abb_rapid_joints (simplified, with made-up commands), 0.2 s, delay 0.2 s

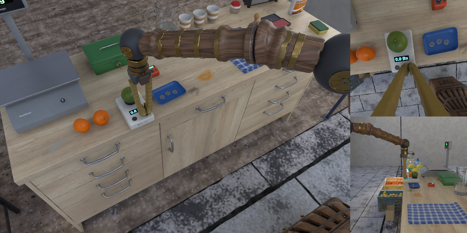R joints -34 45 63 0 72 34, 907 594 70, 0 0 -100, -1 -100 0, 0. Camera 281 812 867, 53 -31 -79, -50 -87 0
MoveAbsJ [-33.9,45.1,63.2,-0.3,71.7,34.3], v10, fine, tool0;
g_MoveTo 0.0;

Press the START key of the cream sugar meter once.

MoveAbsJ [-33.9,45.2,63.5,-0.3,71.4,34.3], v30, fine, tool0;
